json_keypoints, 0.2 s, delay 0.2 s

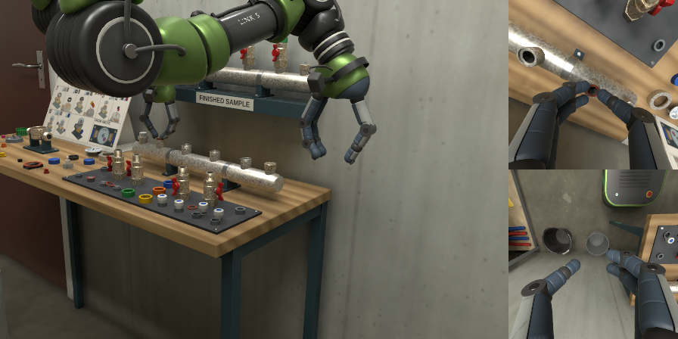R 379 -334 195, 0 0 -100, -8 100 0, 37, tips 0 -28 146, 12 27 147, -12 27 147. L 575 305 99, 0 0 -100, -43 90 0, 11, tips 0 14 145, 12 -14 146, -12 -13 146. Base. Camera -298 -688 375, 77 58 -28, 61 -79 3
{"right": {"points": [379.2, -334.6, 315.3, 381.1, -362.7, 195.2, 376.3, -305.7, 195.4], "thumb": [0.0, -27.6, 145.6], "index": [11.5, 26.6, 146.6], "middle": [-11.5, 26.6, 146.6]}, "left": {"points": [575.0, 305.1, 219.0, 568.5, 319.3, 99.1, 581.6, 291.7, 99.0], "thumb": [0.0, 14.0, 144.9], "index": [11.5, -13.7, 146.0], "middle": [-11.5, -13.5, 146.4]}, "base": [0.0, 0.0, 0.000]}

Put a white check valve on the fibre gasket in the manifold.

{"right": {"points": [378.7, -334.9, 315.4, 380.6, -362.9, 195.2, 375.9, -305.9, 195.5], "thumb": [0.0, -27.9, 145.6], "index": [11.5, 26.2, 147.0], "middle": [-11.5, 26.2, 147.0]}, "left": {"points": [534.6, 258.7, 233.3, 528.8, 276.6, 113.3, 540.6, 241.7, 113.2], "thumb": [0.0, 17.2, 144.8], "index": [11.5, -16.8, 146.1], "middle": [-11.5, -16.4, 146.3]}}
